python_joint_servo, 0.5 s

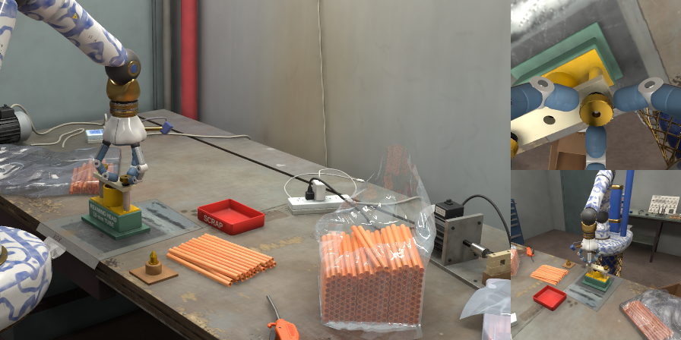R joints -38 29 -23 105 14 50 155, 483 152 123, 0 0 -100, -84 -55 0, 31, tips 0 -23 133, 20 12 133, -20 12 132. Torso joints 479. Base. Camera -387 -1312 718, 61 72 -32, 77 -64 2
arm.servo_j([-0.664, 0.503, -0.405, 1.828, 0.250, 0.866, 2.704])
arm.gripper.move(0.031)
arm.move_thumb(0.000, -0.023, 0.133)
arm.move_index(0.020, 0.012, 0.133)
arm.move_middle(-0.020, 0.012, 0.132)
torso.move(0.479)
base.move(0.000, 0.000, 0.000)

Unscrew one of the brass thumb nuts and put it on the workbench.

arm.servo_j([-0.653, 0.503, -0.392, 1.826, 0.244, 0.867, 2.660])
arm.gripper.move(0.021)
arm.move_thumb(0.000, -0.018, 0.133)
arm.move_index(0.016, 0.009, 0.133)
arm.move_middle(-0.016, 0.010, 0.132)
